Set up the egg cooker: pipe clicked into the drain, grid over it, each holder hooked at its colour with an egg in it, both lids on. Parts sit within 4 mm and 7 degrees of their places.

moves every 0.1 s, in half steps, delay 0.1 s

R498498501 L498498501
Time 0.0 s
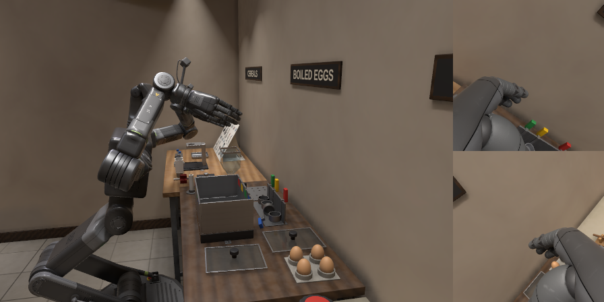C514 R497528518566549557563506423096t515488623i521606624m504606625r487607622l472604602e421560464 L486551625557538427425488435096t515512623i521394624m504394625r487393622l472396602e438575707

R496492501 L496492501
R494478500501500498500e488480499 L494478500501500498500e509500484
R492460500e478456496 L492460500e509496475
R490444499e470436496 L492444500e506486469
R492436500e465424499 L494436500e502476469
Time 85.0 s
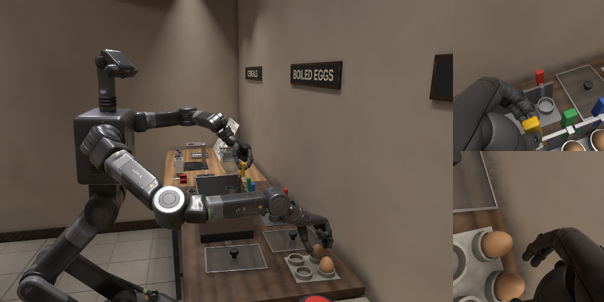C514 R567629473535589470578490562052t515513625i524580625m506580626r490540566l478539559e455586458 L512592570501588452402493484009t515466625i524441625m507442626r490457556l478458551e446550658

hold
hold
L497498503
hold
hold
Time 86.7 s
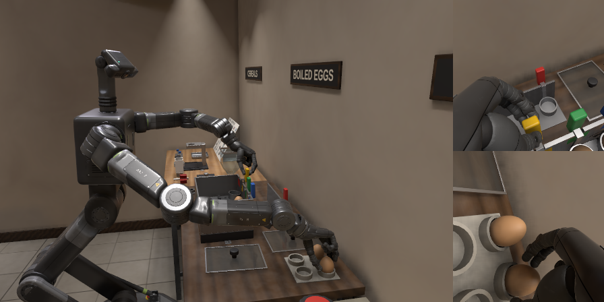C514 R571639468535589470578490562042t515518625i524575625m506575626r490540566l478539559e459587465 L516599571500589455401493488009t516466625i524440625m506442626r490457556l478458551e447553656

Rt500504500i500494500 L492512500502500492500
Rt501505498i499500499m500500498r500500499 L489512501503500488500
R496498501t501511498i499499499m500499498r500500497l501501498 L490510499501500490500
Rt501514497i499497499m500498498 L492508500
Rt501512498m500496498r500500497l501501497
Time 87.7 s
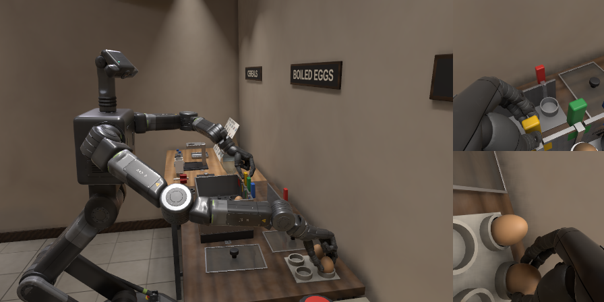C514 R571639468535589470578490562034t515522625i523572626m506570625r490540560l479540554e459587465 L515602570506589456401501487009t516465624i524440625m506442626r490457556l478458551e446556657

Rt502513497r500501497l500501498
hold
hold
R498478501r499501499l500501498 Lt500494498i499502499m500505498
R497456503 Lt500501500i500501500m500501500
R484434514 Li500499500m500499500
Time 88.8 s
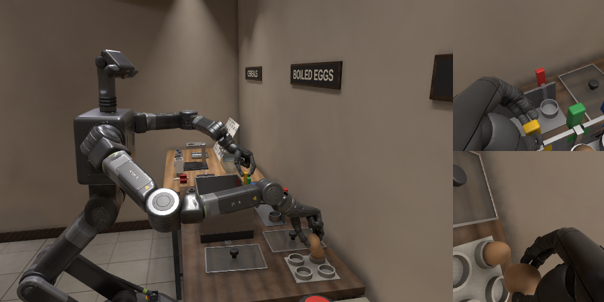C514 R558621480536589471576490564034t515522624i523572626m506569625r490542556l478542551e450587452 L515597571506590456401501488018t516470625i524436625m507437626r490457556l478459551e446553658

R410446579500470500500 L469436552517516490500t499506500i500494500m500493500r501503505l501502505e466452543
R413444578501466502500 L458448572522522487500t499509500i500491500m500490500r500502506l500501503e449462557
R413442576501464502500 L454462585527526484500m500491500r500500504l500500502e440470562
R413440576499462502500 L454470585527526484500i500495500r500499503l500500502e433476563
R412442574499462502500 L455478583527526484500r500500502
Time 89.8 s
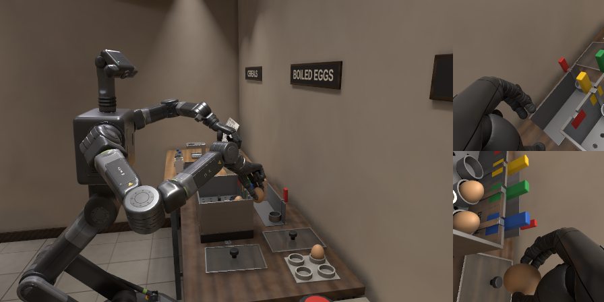C514 R518597517546589495528491596034t515522624i523572626m506569625r490542556l478542551e444580441 L497581607519598490407521531040t515480624i524426625m507426625r490460566l479461559e417542683

R424492596502458501500 L455482581527526484500e413498537
R432506600502460501500 L453482581529528485500e408500533
R437524603500464500500 L452482585529528485500e405508530
R443532605500468500500 L451480588529526485500e400516525
R453544605499478502500 L450480592527526484500e397520520
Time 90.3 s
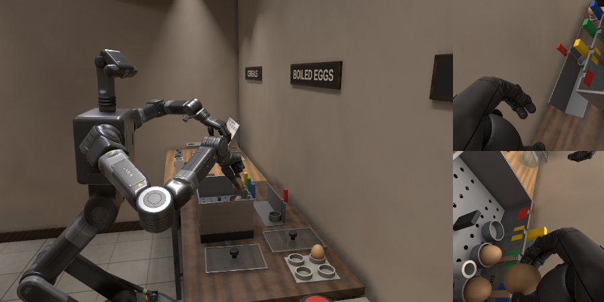C514 R503600542545589509497491600034t515522624i523572626m506569625r490542556l478542551e450585450 L487577628532595507420523556040t515480624i524426625m507426625r490460566l479461559e395543691

R466546605500486500500 L451480590525524486500
R489550603 L459484574517516490500
R509548596 L471488552
R523536575502500501500 L486492527
R526524550
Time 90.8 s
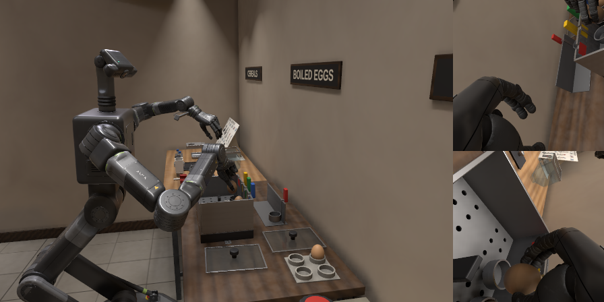C514 R501611566544589512491492599034t515522624i523572626m506569625r490542556l478542551e457594469 L480574644540591514428522566040t515480624i524426625m507426625r490460566l479461559e378547693

R518510524
hold
hold
L497498497500502500500
hold
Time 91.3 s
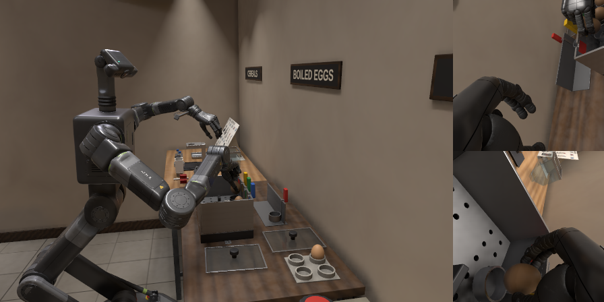C514 R503613569544589512491491599034t515522624i523572626m506569625r490542556l478542551e458594472 L480574644540591514429521567040t515480624i524426625m507426625r490460566l479461559e378547693

hold
hold
hold
Rt502513497i500493498m499495499r500501500
R499498496 L499496496
R502498494 L502496494
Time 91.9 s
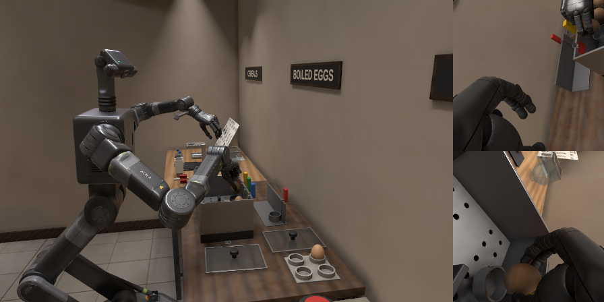C514 R503613569544589512491491599034t515522624i524572625m506570626r490543556l478542551e458594472 L480574644540591513429521567040t515480624i524426625m507426625r490460566l479461559e378547693

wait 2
R499498498
hold
R499502498
R500512494501500498500
R500522492
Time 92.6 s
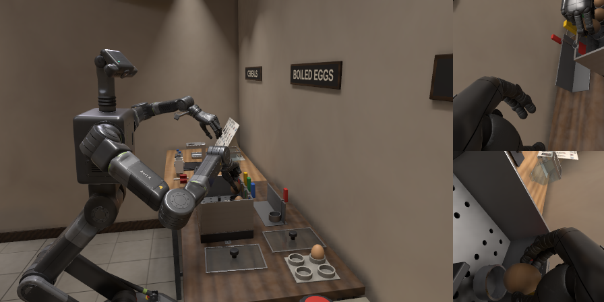C514 R504613569544589512491491599034t516522624i524572625m506569626r490543556l478542551e457594471 L480574644540591513429521567040t515480624i524426625m507426625r490460566l479461559e378547693

R498526493
R497524497
R498522499
R500522500
R499522498t500513498i499492499
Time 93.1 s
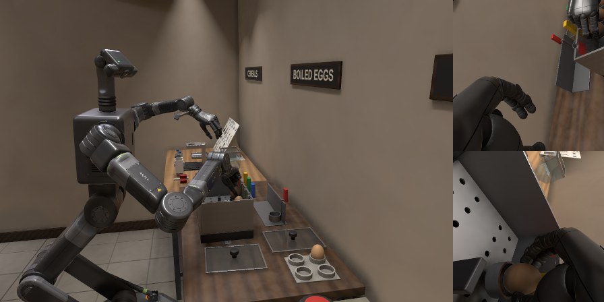C514 R504619568545589512491491599034t516522624i524572625m506569626r490543556l478542551e455597470 L480574644540591513429521567040t515480624i524426625m507426625r490460566l479461559e378547693

R499518498 L499498498
hold
Rt501507499i499496499m500497499 L505500491t500496500i500504500m500505500
Rt501501500i500500499m500499500 L521508477500498500500
R501502498t501499500i500501500m500501500 L543516456495494503500t500496500i500504500m500505500
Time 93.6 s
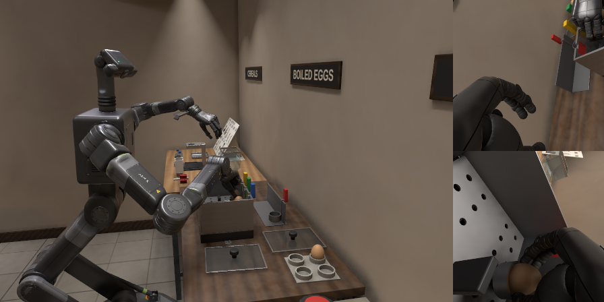C514 R503622568545589512491491599034t514521625i524572625m506570626r490543556l478542551e454598470 L480574643540591513429521567036t515479624i524428625m507428625r490460566l479461559e380547693

Rt501498500i500502500m500502500 L563524434488488507500t500499500i500501500m500501500
R501492496t501498500i500502500m500502500 L577530421482482512500t501495499i500502499m500502499r500500499l500500499e614478485
R501474496t501496500i500503500m500503500 L586534413478476513500t500501500i500499500m499500500r500501500l501500500e625476476
R500450494t501495500i500504500m500503500 L587534414476474512500t500497500i500501500m500502500r500500499e623486465
R492430485t500497500i500502500m500505500r500498503l500499503 L585532415472472513500t501494499i500503500m500504499r500500497l500500498e617498459
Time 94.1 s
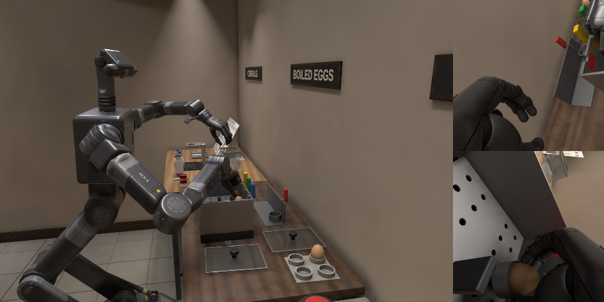C514 R504619568545589512491491599041t515519624i524575625m506573626r490543556l478542551e456597470 L496581627531595507419523554029t515475624i524430625m506431625r490460566l479461559e406542688

R486414467t500497500i500502500m500505500r500497504 L583530417471472515500t501490498i499506499m500506498l500500497
R485412442500502500500t500496500i500503500m501506499r500498507l501498506 L578530419471472515500t500502500i500499500m500499500r500500501l500500501
R496412424500506500500t500497500l500499504 L577532421472472513500t499505501i500498500m500496501r500500502l500500502
R514420417500512500500r500500504l500500503 L577530423472472513500t499507502i501497501l500500502
R541430418500518500500m500501500r500500502l500500502 L579532424471470515500r500500501l500500501
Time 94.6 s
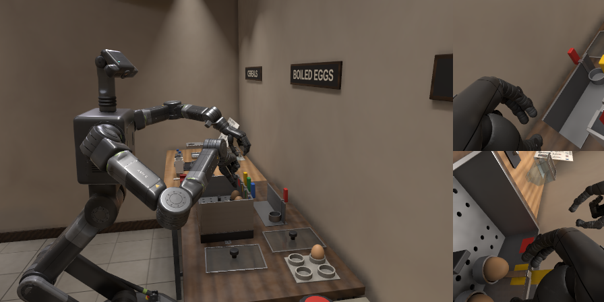C514 R502600557545589511493491599051t515514624i524579625m506580625r490541563l478540557e456587460 L515589607519598490407521529027t515473624i523431625m506432625r490460565l479461559e430546674

R566446423500522500500r500500502 L579532424471472515500e579520428
R584464425500524500500r500500502 L579532424471472515500
R592484427500526500500l501500501 L581534422472472513500
R592504427500528500500 L582534420472470513500
R588524428500530500500 L582536419474472514500
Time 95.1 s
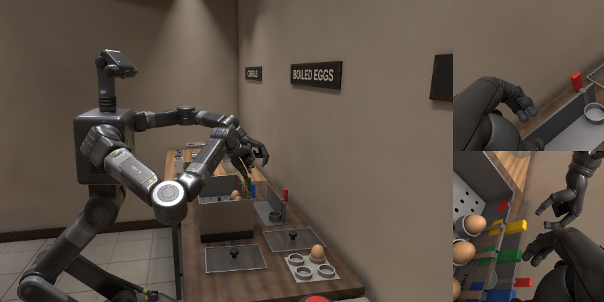C514 R519591538546589503512491599052t515513624i524580625m506581625r490540566l479540558e456581455 L533598587510595470401512503030t515476625i524431625m506431625r490460566l478461560e448552655

R580540426500530500500l500499501 L582534419476474512500
R572552424501530498500 L580534420478478511500e551528379
R566558425499528498500 L568528431481482507500
R566564425499528498500 L554522446
R565564428498526499500 L534512468496494501500
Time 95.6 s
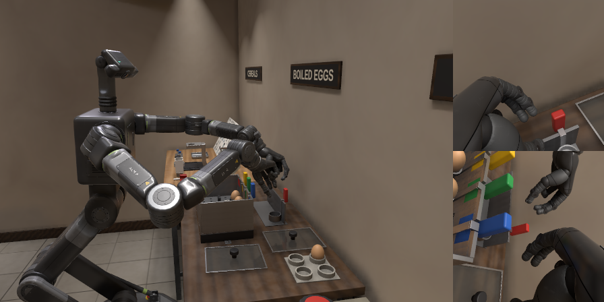C514 R538602519545589492535491593052t515513624i524580625m506581625r490540566l479539560e452584452 L551606567507589455401500484030t515476625i524431625m506431625r490460566l478461560e458559628

R563566428500524500500 L516504488
R562564430499520498500
R563566426499516498500
R563564428499512498500
R560560429
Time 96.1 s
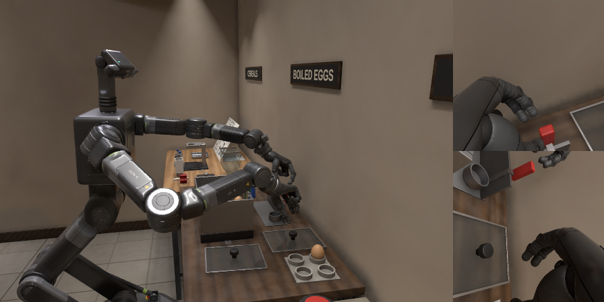C514 R553619501543589484550491586052t515513624i524580625m506581625r490540566l479539560e453587455 L555608564508589454402500482030t515476625i524431625m506431625r490460566l478461560e459560624

R552552437
R540538453
R524524471500500500500 L498496501
R509508488
R501500498
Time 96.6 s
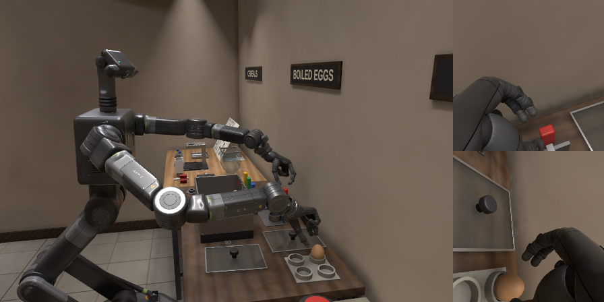C514 R564630488543589483552491585052t515513624i524580625m506581625r490540566l479539560e456587460 L555608564508589455402500482030t515476625i524431625m506431625r490460566l478461560e459560624

hold
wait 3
R497496503 L497498503
R497494505 L497498505
hold
R497496503
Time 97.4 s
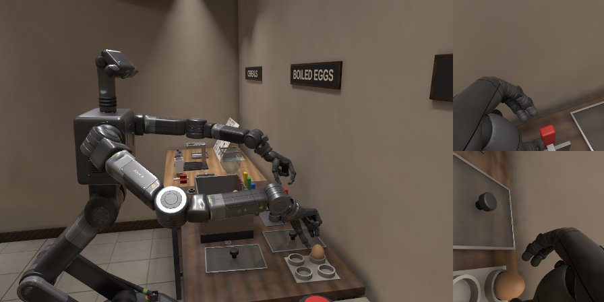C514 R564629489543589483552491585052t515513624i524580625m506581625r490540566l479539560e456587460 L555607564508589454402500482030t515476625i524431625m506431625r490460566l478461560e459560624

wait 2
L497508495500502500500
L497520487
L499532481498504499500
L499534479499504498500
L499532481498504499500
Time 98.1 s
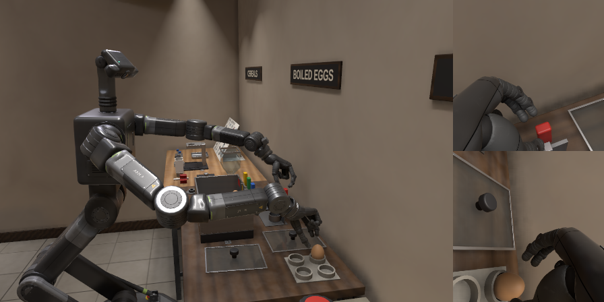C514 R564629488543589483552491585052t515513624i524580625m506581625r490540566l479539560e456587460 L555612562507588454401500484030t515476625i524431625m506431625r490460566l478461560e459563621

L498526485
L498514491500502500500
hold
hold
Lt500496500i500503500m500502500
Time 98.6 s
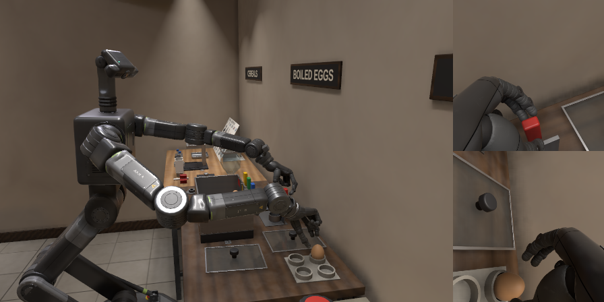C514 R564629489543589483552491585052t515513624i524580625m506581625r490540566l479539560e456587460 L555617559506588454401500486030t515476625i524431625m506431625r490460566l478461560e459565617

Lt500494500i500505500m500504500
Lt500494500i500505500m500504500
Lt500495500i500505500m500504500
Lt500495500i500505500m500504500
Lt500495500i500505500m500504500
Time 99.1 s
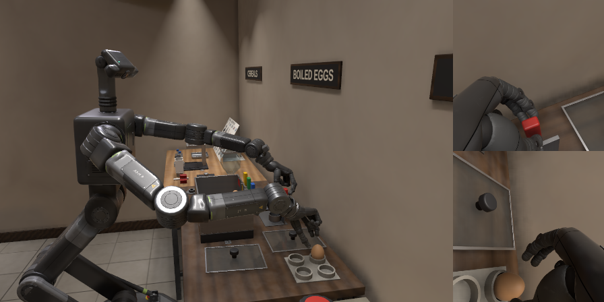C514 R564629488543589483552491585052t515513624i524580625m506581625r490540566l479539560e456587460 L555617559506588454401500486017t515469625i524437625m506436625r490460566l478461560e459565617

Lt500495500i500505500m500504500
Lt500500499m500504500
Lt500500499i499501499m500505500
Lt500496499i499503499m500500499
Lt501490498i499503499m500500499r500500499l500500499
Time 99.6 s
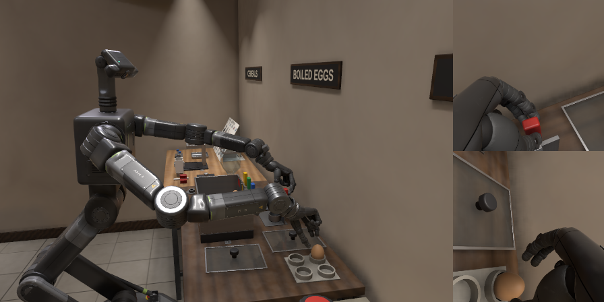C514 R564629488543589483552491585052t515513624i524580625m506581625r490540566l479539560e456587460 L555617559506588454401500486012t515468624i524441625m506441625r490460566l478461560e459565617

Lt502485497i499506499m500502499r500500497l501500497
L496494501t502485496i499507498m500505498
L498478501t501487496r500500497
L497458503i499509497m499506497r500500497l501499497
L493446502
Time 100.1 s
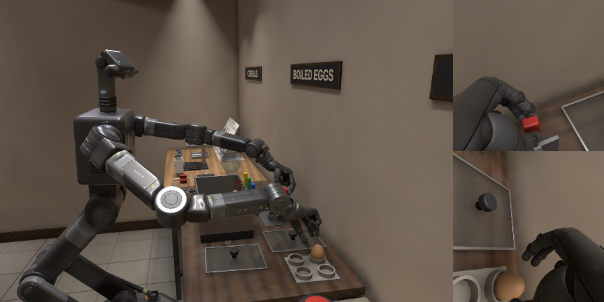C514 R564629489543589483552491585052t515513624i524580625m506581625r490540566l479539560e456587460 L555615559506588454401500486009t515465625i524441626m507440625r490460563l479461557e459564618

L482444504r500500497e499468529
L461442506t502487496i498507498r500500497l500500498e496462553
L439438512e487460577
L421436522r500499497l500500498e480460590
L423430533
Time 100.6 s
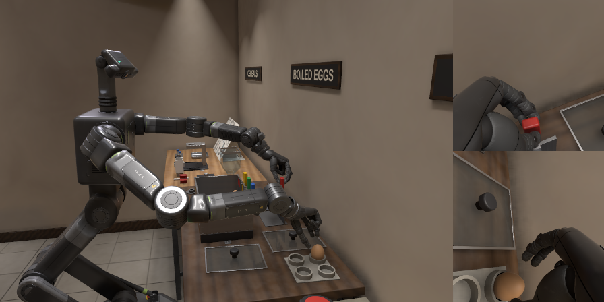C514 R564630488543589483552491585052t515513624i524580625m506581625r490540566l479539560e456587460 L548602560507588454401500486009t514465625i524441626m506440625r491460559l479460553e458555633

L447430550499500502500
L478430567499500504500m500505498r499499499l500499499
R498498501 L498432582498500506500
L497432586498500506500
L470434581498500506500i499507497r500498499l500499499e465468559
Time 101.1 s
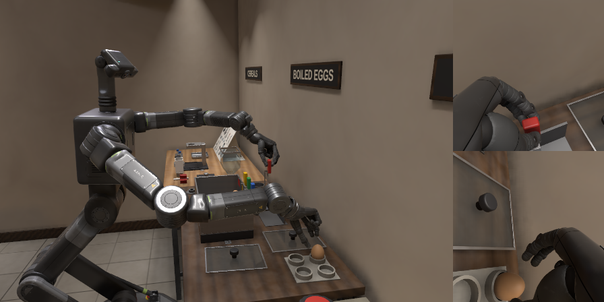C514 R564630489543589483552491585052t515513624i524580625m506581625r490540566l479539560e456587460 L540586574505588453401498485009t514465625i524441626m506440625r490459557l479459552e452548647

L436438570499500504500
L406448549499500504500
L391466529498500506500
L391494506498500506500
L401524492e461504543
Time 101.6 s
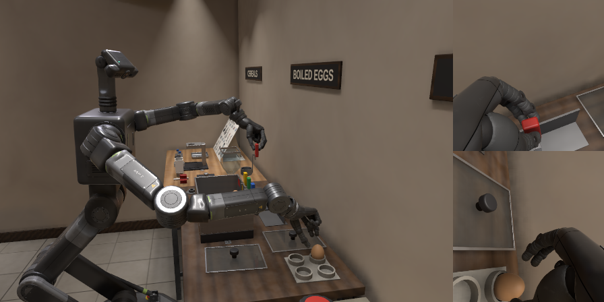C514 R563629489543589483552491585052t515513624i524580625m506581625r490540566l479539560e456587460 L522574587502588452401494485009t514465625i524442625m506440625r490457556l478458551e440543664

L426560490499500504500e473520530
L451582497e479530523
L476580506
L490558508
L496530507
